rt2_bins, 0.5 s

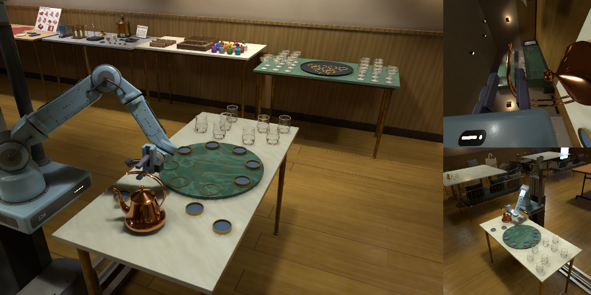R 507 103 195, 9 -100 1, -7 -2 -100, 32. Base. Camera 1135 -706 827, -34 82 -47, 92 38 0

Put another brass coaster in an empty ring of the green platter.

0 125 169 148 127 129 128 143 128 128 128
